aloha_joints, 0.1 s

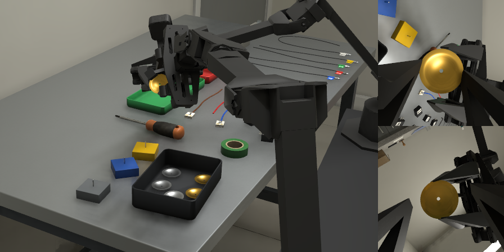R joints 27 44 64 98 84 -98, 473 -35 205, -32 94 9, -92 -33 20, 56. L joints 52 22 72 -13 35 -81, 462 -7 218, 57 -53 -62, 37 -51 78, 38. Camera 0 1027 660, 33 -84 -43, -92 -38 3
[0.913, 0.381, 1.262, -0.224, 0.619, -1.413, 0.57, 0.470, 0.775, 1.123, 1.703, 1.464, -1.707, 0.85]

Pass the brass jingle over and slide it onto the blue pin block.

[0.913, 0.381, 1.262, -0.224, 0.619, -1.413, 0.42, 0.481, 0.792, 1.085, 1.707, 1.451, -1.684, 0.85]
